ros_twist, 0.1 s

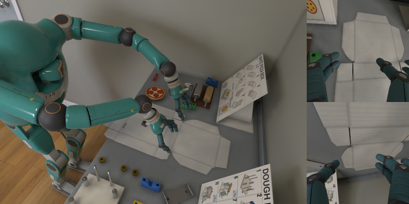R 722 1 80, 54 15 -83, -5 99 14, 87, tips 0 -54 146, 12 51 147, -12 51 147. L 743 190 85, 54 -17 -82, -10 -99 13, 89, tips 0 54 146, 12 -52 147, -12 -52 147. Base. Camera 790 -546 798, -21 70 -68, 94 34 7

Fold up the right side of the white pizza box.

right_twist: {linear: {x: 0.042, y: 0.001, z: -0.095}, angular: {x: 0.01, y: -0.05, z: 0.00}}
right_gripper: {position: 0.083}
right_thumb: {thumb_x: 0.000, thumb_y: 0.000, thumb_z: 0.000}
right_index: {index_x: 0.000, index_y: 0.000, index_z: 0.000}
right_middle: {middle_x: 0.000, middle_y: 0.000, middle_z: 0.000}
left_twist: {linear: {x: 0.035, y: -0.008, z: -0.088}, angular: {x: -0.03, y: -0.03, z: 0.00}}
left_gripper: {position: 0.083}
left_thumb: {thumb_x: 0.000, thumb_y: -0.014, thumb_z: 0.000}
left_index: {index_x: 0.000, index_y: 0.000, index_z: 0.000}
left_middle: {middle_x: 0.000, middle_y: 0.000, middle_z: 0.000}
cmd_vel: {linear: {x: 0.000, y: 0.000}, angular: {z: 0.00}}
